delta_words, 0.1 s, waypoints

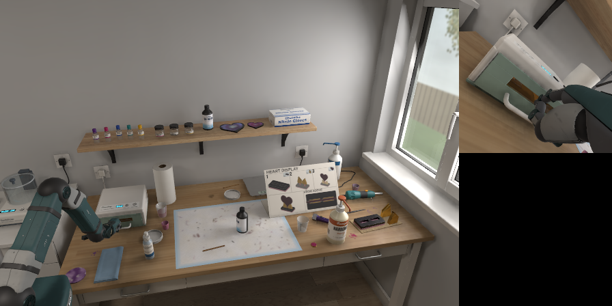R -579 1069 1269, 4 94 34, 12 -35 93, 0, tips 32 78 94, 29 110 121, 5 40 64. Base. Camera 1121, -1 45 89, 100 2 0

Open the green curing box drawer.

R left 2 down 25 away 10 tipnear 1 cw 1t500500500i500500500m500499501 B500500500
